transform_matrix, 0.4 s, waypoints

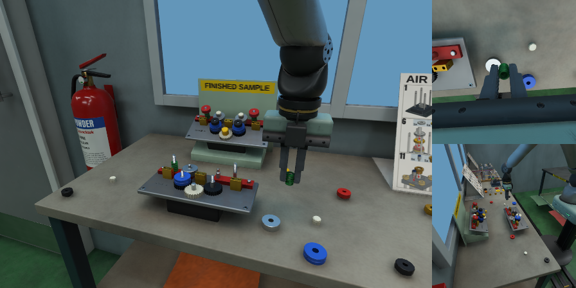R 519 -148 106, 0 -1 -100, 0 -100 1, 14. Base. Camera 92 -137 345, 87 29 -39, 31 -95 -1
matrix: 1.000 -0.003 0.003 0.519 -0.003 -1.000 -0.005 -0.148 0.003 0.005 -1.000 0.106; gripper: 0.014
base: 0.000 0.000 0.000

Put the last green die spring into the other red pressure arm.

matrix: 1.000 -0.002 0.002 0.541 -0.002 -1.000 -0.003 -0.033 0.002 0.003 -1.000 0.155; gripper: 0.011
